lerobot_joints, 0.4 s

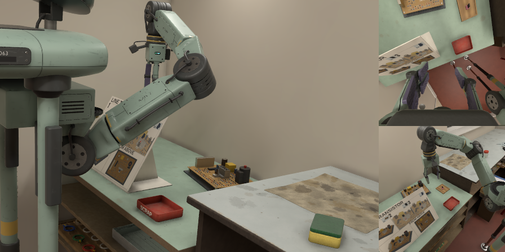R joints 31 122 -60 94 -52 113 -76, 578 187 373, -1 0 -100, -41 -91 0, 60. Torso joints 596. Base. Camera -255 -1034 595, 62 75 -22, 78 -62 8
{"j1.pos": 31.2, "j2.pos": 122.0, "j3.pos": -59.9, "j4.pos": 94.2, "j5.pos": -51.9, "j6.pos": 112.7, "j7.pos": -75.7, "grip.pos": 50, "t1.pos": 595.8, "forward.pos": 0.0, "left.pos": 0.0, "turn_left.pos": 0.0}

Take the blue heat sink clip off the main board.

{"j1.pos": 27.8, "j2.pos": 121.5, "j3.pos": -70.3, "j4.pos": 82.7, "j5.pos": -58.9, "j6.pos": 110.6, "j7.pos": -71.1, "grip.pos": 25, "t1.pos": 595.8, "forward.pos": -0.1, "left.pos": 0.0, "turn_left.pos": 0.0}
